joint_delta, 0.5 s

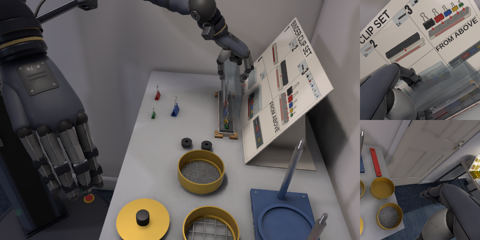R joints 77 13 -85 105 -139 95 -92, 507 44 1128, 0 0 -100, 100 0 0, 96, tips 15 -12 123, 21 106 124, 4 106 125, -13 107 122, -28 104 102. L joints -42 38 37 109 27 -57 40, 292 597 947, 0 0 -100, -68 -73 0, 41, tips 15 -19 124, 23 -75 125, 6 -75 125, -10 -42 56, -22 -42 51. Torso joints 870. Base. Camera 824 -30 1436, -60 49 -64, 61 79 3

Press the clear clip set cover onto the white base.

R500500500500500500500500 L524481461455472544496485t504459485i499523494m500521493r500500500l501501501 B500500500
